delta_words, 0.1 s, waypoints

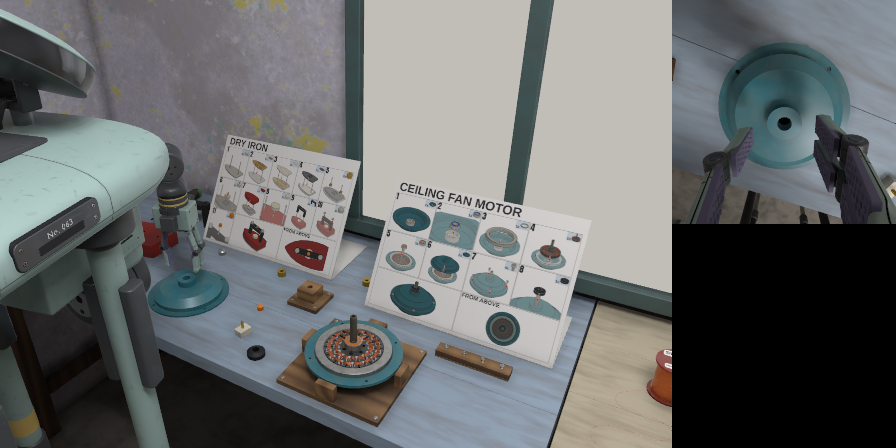R -368 696 1137, 0 100 0, 99 0 -17, 60. Base. Camera 1569, -1 47 88, 100 2 0

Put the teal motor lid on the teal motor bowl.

R down 24 cw 1 B500500500
